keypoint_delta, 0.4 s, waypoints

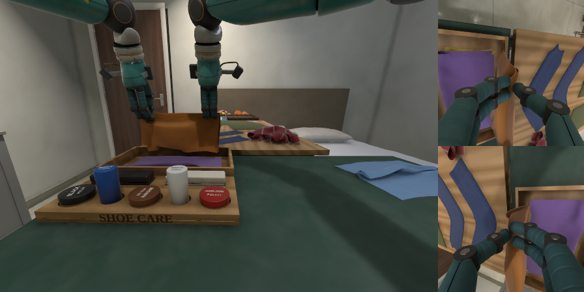R -24 34 490, 0 90 43, 0 43 -90, 0, tips 0 -8 145, 12 7 146, -12 7 146. L -208 36 497, 0 91 42, -1 -42 91, 0, tips 0 11 146, 12 -7 146, -12 -7 146. Base. Head 0 15. Camera 985, 0 26 97, 100 0 0

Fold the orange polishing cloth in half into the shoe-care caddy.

R501524490497504494497503493t500500500i500500500m500499500 L500523491500506488500501495t500499500i500501499m500501500 B500500500
